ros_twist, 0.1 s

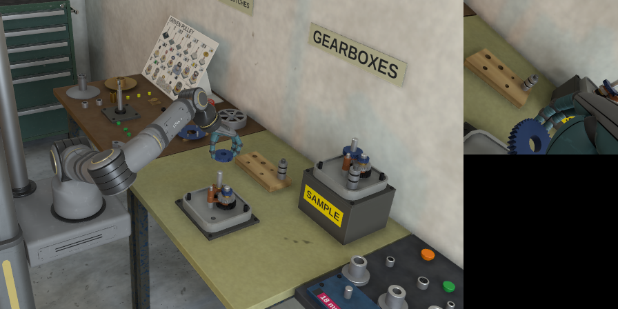R 458 -117 180, 0 1 -100, 99 -16 0, 47, tips 13 8 104, 20 67 105, 5 68 105. Base. Camera -259 -1198 947, 49 71 -51, 84 -54 6

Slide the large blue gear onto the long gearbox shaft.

twist: {linear: {x: -0.009, y: -0.012, z: -0.018}, angular: {x: 0.00, y: -0.03, z: -0.02}}
gripper: {position: 0.033}
thumb: {thumb_x: 0.000, thumb_y: 0.000, thumb_z: 0.000}
index: {index_x: 0.000, index_y: 0.000, index_z: 0.000}
middle: {middle_x: 0.000, middle_y: 0.000, middle_z: 0.000}
cmd_vel: {linear: {x: 0.000, y: 0.000}, angular: {z: 0.00}}
